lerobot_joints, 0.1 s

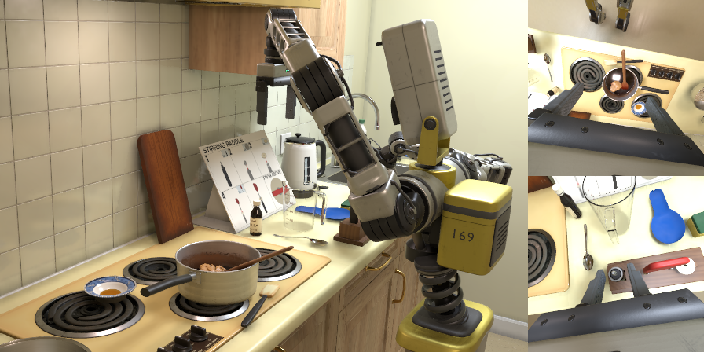R joints 134 104 -123 131 -105 72 25, 388 -384 152, 57 5 -82, 9 -100 0, 39. L joints 157 23 -120 76 -34 108 -135, 368 142 453, 0 0 -100, 0 100 0, 110. Torso joints 467. Base. Camera -375 1341 673, 52 -81 -25, -83 -55 4
{"right_j1.pos": 134.0, "right_j2.pos": 104.4, "right_j3.pos": -123.0, "right_j4.pos": 130.9, "right_j5.pos": -105.4, "right_j6.pos": 72.0, "right_j7.pos": 24.9, "right_grip.pos": 36, "left_j1.pos": 156.6, "left_j2.pos": 23.1, "left_j3.pos": -120.5, "left_j4.pos": 75.5, "left_j5.pos": -33.6, "left_j6.pos": 108.4, "left_j7.pos": -135.0, "left_grip.pos": 100, "t1.pos": 467.2, "forward.pos": 0.0, "left.pos": 0.0, "turn_left.pos": 0.0}

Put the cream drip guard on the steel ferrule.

{"right_j1.pos": 134.3, "right_j2.pos": 107.2, "right_j3.pos": -119.8, "right_j4.pos": 132.9, "right_j5.pos": -103.9, "right_j6.pos": 75.3, "right_j7.pos": 23.6, "right_grip.pos": 36, "left_j1.pos": 156.6, "left_j2.pos": 23.2, "left_j3.pos": -120.4, "left_j4.pos": 75.6, "left_j5.pos": -33.6, "left_j6.pos": 108.4, "left_j7.pos": -135.0, "left_grip.pos": 100, "t1.pos": 467.2, "forward.pos": -0.1, "left.pos": 0.0, "turn_left.pos": 0.0}
